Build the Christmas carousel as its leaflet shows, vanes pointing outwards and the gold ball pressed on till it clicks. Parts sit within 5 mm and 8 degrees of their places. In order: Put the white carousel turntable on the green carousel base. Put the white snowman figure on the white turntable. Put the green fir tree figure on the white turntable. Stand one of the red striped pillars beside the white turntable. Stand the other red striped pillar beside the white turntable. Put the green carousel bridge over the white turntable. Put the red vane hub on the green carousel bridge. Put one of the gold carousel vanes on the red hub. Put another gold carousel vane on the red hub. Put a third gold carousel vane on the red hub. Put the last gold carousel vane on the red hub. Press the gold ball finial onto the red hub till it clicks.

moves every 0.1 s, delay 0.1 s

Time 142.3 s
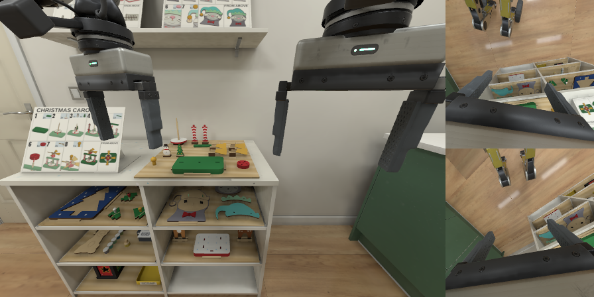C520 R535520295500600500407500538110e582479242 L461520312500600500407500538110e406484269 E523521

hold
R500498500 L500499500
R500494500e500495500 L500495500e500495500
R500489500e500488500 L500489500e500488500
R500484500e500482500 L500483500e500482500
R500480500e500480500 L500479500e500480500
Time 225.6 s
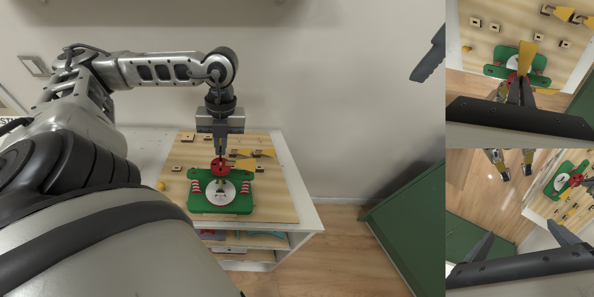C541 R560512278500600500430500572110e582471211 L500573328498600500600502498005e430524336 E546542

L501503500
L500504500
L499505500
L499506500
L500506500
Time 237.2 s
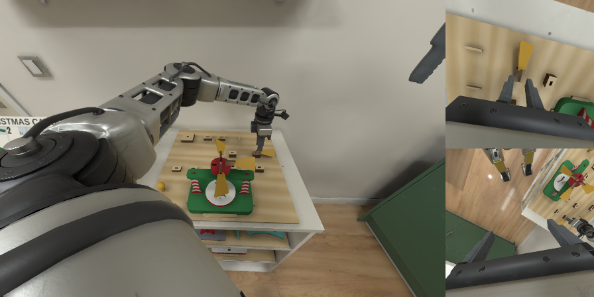C541 R560512278500600500430500572110e582471211 L541608373504600500498500400024e476532345 E546542

L500517500
L500515500
L500511499
L500506500500500500476
hold
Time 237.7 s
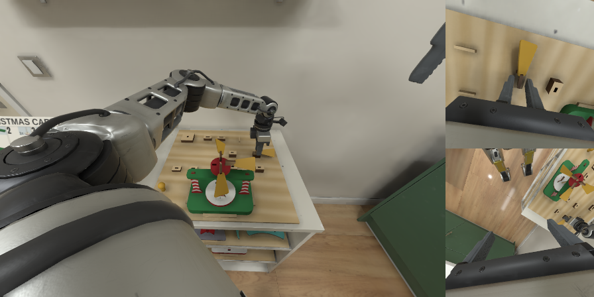C541 R560512278500600500430500572110e582471211 L541615373503600500498500400021e478536345 E546542

hold
hold
L500498500
L500487500
L500475499500502500500
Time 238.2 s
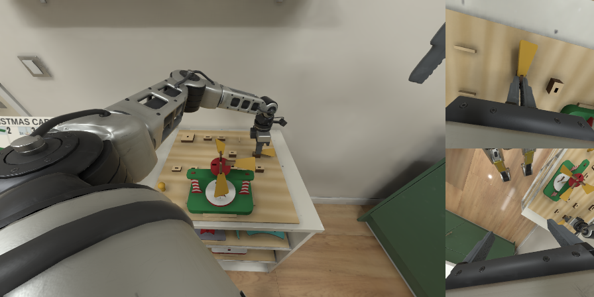C541 R560512278500600500430500572110e582471211 L541615373503600500498500400005e478536345 E546542

L496469496500511500500
L492471491500521501500
L488472488499529502500
L485472485499534502500
L484473483499536502500
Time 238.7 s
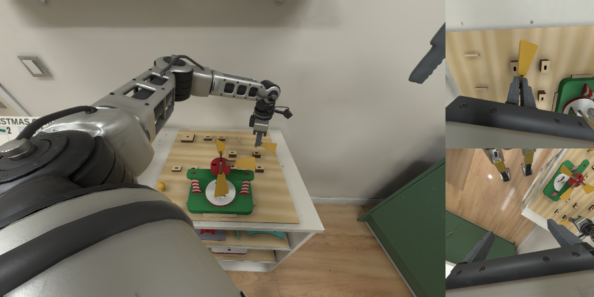C541 R560512278500600500430500572110e582471211 L537599369501600499465500406005e472529346 E546542

L482474481498536502500
L481474480497536502500e481487499
L481475479497536502500
L480475479497536502500
L479476479497536501500
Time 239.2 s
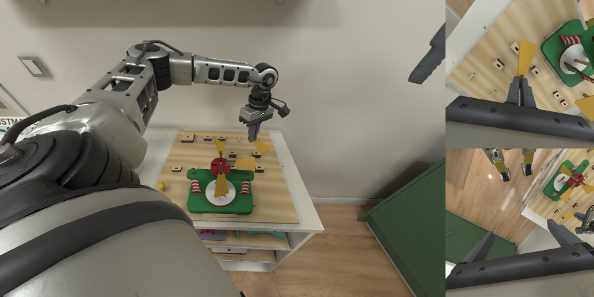C541 R560512278500600500430500572110e582471211 L528585359497600497414496449005e460523345 E546542

L479477478497536501500
L479478478496536501500
L478479478496536501500
L477480478496536501500
L476483477496536501500e483497495
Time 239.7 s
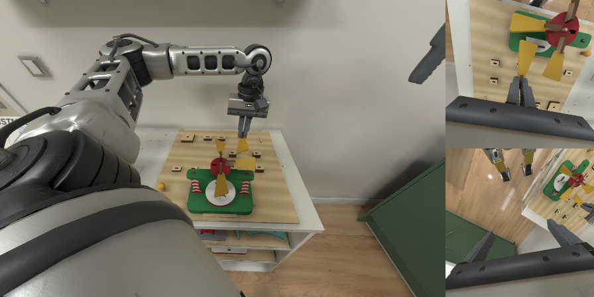C541 R560512278500600500430500572110e582471211 L516573347493600495401494514005e449521343 E546542

L476486477496536501500e481496494
L476489477495536500500
L476491478495536500500
L477494479495535500500
L478497479496535500500
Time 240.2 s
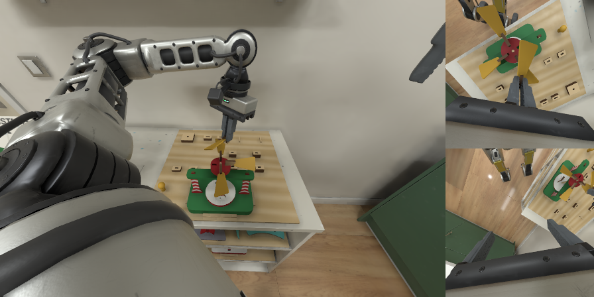C541 R560512278500600500430500572110e582471211 L503567335489599494432497573005e439520340 E546542

L481500480496536500500
L484503482495536499500
L488507485495533499500
L492511487496528499500
L497513492497518499500
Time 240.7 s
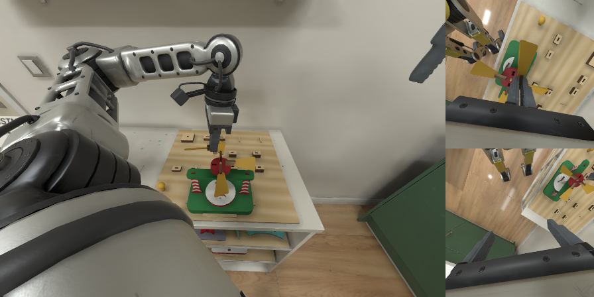C541 R560512278500600500430500572110e582471211 L495568325486599494488505599005e431524337 E546542

L500514496498509500500
L501509499
L500503500500501500500
L500500500
hold
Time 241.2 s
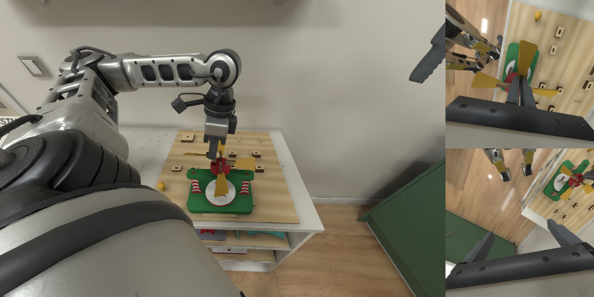C541 R560512278500600500430500572110e582471211 L494573324486599493501507600005e431525337 E546542

hold
L501500499502499500500
L501501498503499500500
L501501497503498500500
L500501496503498500500
L500501497503498500500e502495500
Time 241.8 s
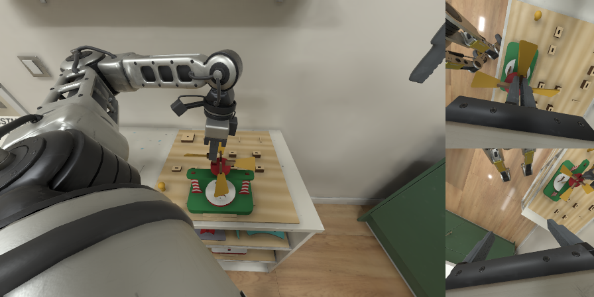C541 R560512278500600500430500572110e582471211 L494573323486599496500504600005e431525338 E546542

L501501497503498500500
L500503498
L500505499
L499505500
L500505500
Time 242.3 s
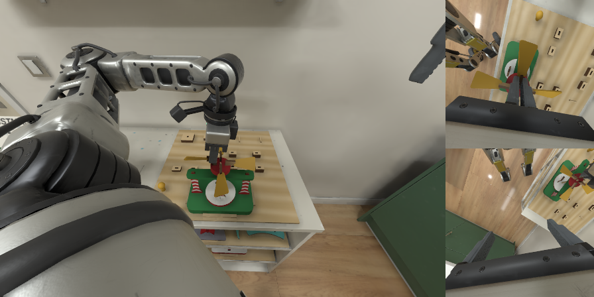C541 R560512278500600500430500572110e582471211 L495574322486599500497500600005e432524338 E546542

L500506500
L500506500
L499505500
L499504500
L500503500
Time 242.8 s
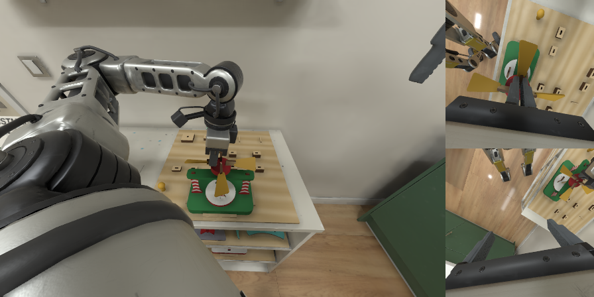C541 R560512278500600500430500572110e582471211 L494577321486599500497500600005e432525338 E546542

hold
hold
hold
L500500500500500500513
hold
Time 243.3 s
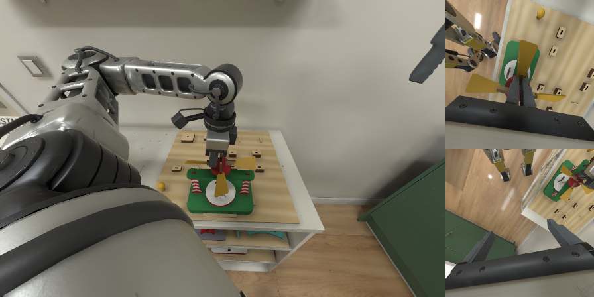C541 R560512278500600500430500572110e582471211 L494578322486599500497500600005e432525338 E546542

hold
hold
L501495500
L502488500
L502483500
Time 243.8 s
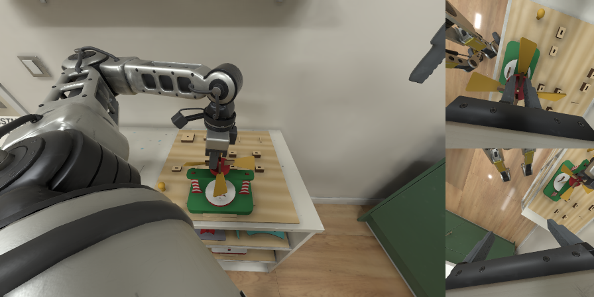C541 R560512278500600500430500572110e582471211 L495577321486599500497500600018e432525338 E546542

L502483500
L495487505501495500500
L481493513502487499500
L468499519503479498500
L459504522504473497500
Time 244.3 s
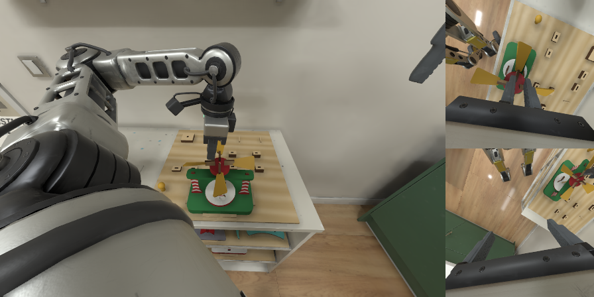C541 R560512278500600500430500572110e581471211 L492570324487599500488498599018e428525336 E546542

L455510521504469497526
L453517518504466498500
L455524513504465498500e461525453
L458531505503464497500e464519448
L462537498503464496500
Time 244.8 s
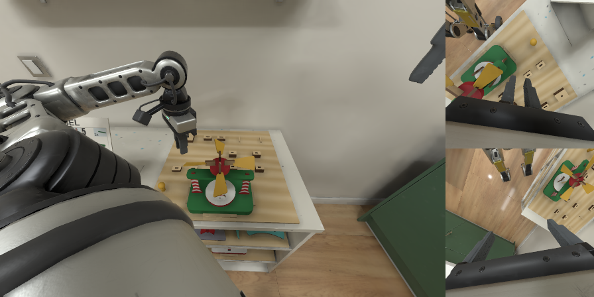C541 R560512278500600500430500572110e582471211 L468577334492600501436494577018e405537315 E546542

L465541493502465497500
L470541491501466497500
L474541490501469497500e488507457
L479537491501474498500e493509466
L485530492500480498500
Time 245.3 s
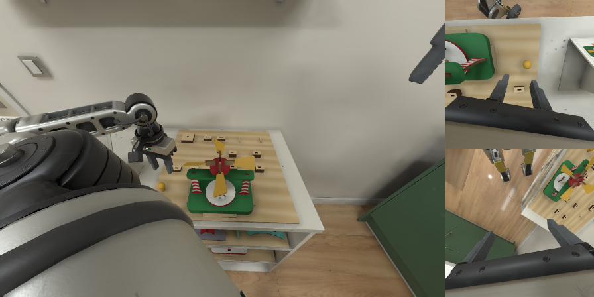C541 R560512278500600500430500572110e582471211 L451598330498600500403498523044e393542288 E546542

L490520495500487499500
L495509497
L499502499500499500500
hold
hold
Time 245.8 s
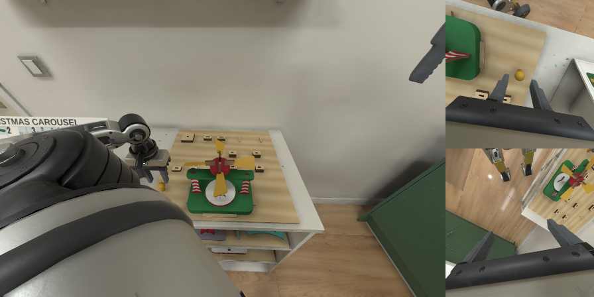C541 R560512278500600500430500572110e582471211 L446608328500600500400500502044e392543281 E546542

L500508501
L500517502
L499520502e501505503
L500517501e501506502
L500512500e500502501
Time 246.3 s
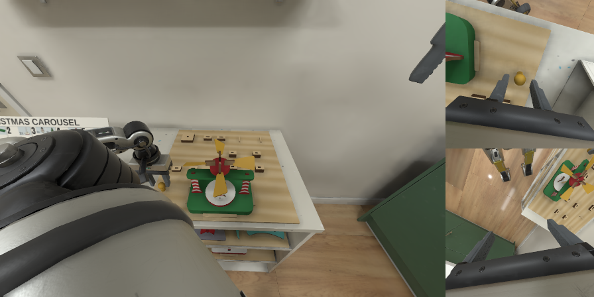C541 R560512278500600500430500572110e582471211 L446614328499600500400499502044e392544283 E546542

L500506500
L500502500
hold
L500500500500500499500
L500500500500500499460
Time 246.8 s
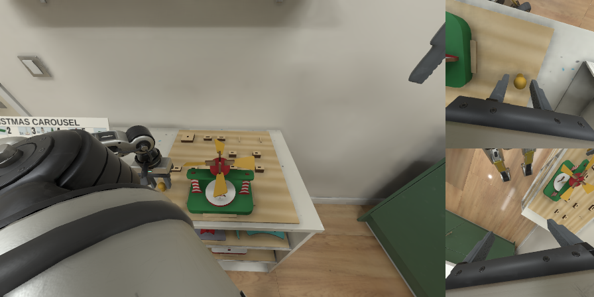C541 R560512278500600500430500572110e582471211 L446617328500600500400500502044e393544283 E546542

L500500500500500500460
L500500500500500500464
hold
L500498500
L500489500
